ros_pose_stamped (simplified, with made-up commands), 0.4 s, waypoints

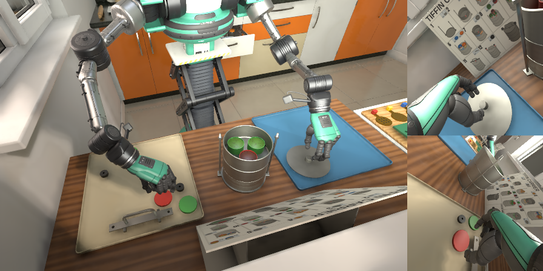R 610 -351 61, 19 -6 -98, 37 93 2, 36, tips 15 11 124, 15 82 125, 6 43 74, -10 40 66, -21 39 60. L 661 158 60, 1 0 -100, -98 18 -1, 35, tips 15 -22 124, 23 -72 125, 7 -72 126, -10 -40 66, -21 -39 59. Base. Camera 987 -325 624, -68 22 -70, 35 94 -5
right_pose: {position: {x: 0.6099, y: -0.3508, z: 0.0610}, orientation: {x: 0.188, y: 0.977, z: -0.011, w: 0.100}}
right_gripper: {position: 0.0360}
right_thumb: {thumb_x: 0.0149, thumb_y: 0.0113, thumb_z: 0.1240}
right_index: {index_x: 0.0150, index_y: 0.0815, index_z: 0.1253}
right_middle: {middle_x: 0.0064, middle_y: 0.0432, middle_z: 0.0742}
right_ring: {ring_x: -0.0096, ring_y: 0.0400, ring_z: 0.0658}
right_little: {little_x: -0.0212, little_y: 0.0395, little_z: 0.0596}
left_pose: {position: {x: 0.6605, y: 0.1583, z: 0.0603}, orientation: {x: -0.641, y: 0.767, z: -0.005, w: 0.002}}
left_gripper: {position: 0.0353}
left_thumb: {thumb_x: 0.0151, thumb_y: -0.0218, thumb_z: 0.1242}
left_index: {index_x: 0.0234, index_y: -0.0720, index_z: 0.1255}
left_middle: {middle_x: 0.0066, middle_y: -0.0722, middle_z: 0.1255}
left_ring: {ring_x: -0.0096, ring_y: -0.0401, ring_z: 0.0658}
left_little: {little_x: -0.0213, little_y: -0.0389, little_z: 0.0591}
base: {forward: 0.0000, left: 0.0000, turn_left: 0.000}

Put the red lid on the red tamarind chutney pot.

right_pose: {position: {x: 0.6087, y: -0.3521, z: 0.0163}, orientation: {x: 0.188, y: 0.977, z: -0.009, w: 0.102}}
right_gripper: {position: 0.0441}
right_thumb: {thumb_x: 0.0149, thumb_y: 0.0063, thumb_z: 0.1240}
right_index: {index_x: 0.0150, index_y: 0.0875, index_z: 0.1253}
right_middle: {middle_x: 0.0064, middle_y: 0.0432, middle_z: 0.0743}
right_ring: {ring_x: -0.0096, ring_y: 0.0399, ring_z: 0.0657}
right_little: {little_x: -0.0209, little_y: 0.0396, little_z: 0.0597}
left_pose: {position: {x: 0.6605, y: 0.1583, z: 0.0602}, orientation: {x: -0.641, y: 0.767, z: -0.005, w: 0.002}}
left_gripper: {position: 0.0355}
left_thumb: {thumb_x: 0.0152, thumb_y: -0.0216, thumb_z: 0.1242}
left_index: {index_x: 0.0234, index_y: -0.0720, index_z: 0.1254}
left_ring: {ring_x: -0.0097, ring_y: -0.0401, ring_z: 0.0659}
left_little: {little_x: -0.0211, little_y: -0.0389, little_z: 0.0591}
base: {forward: -0.0001, left: 0.0000, turn_left: 0.000}
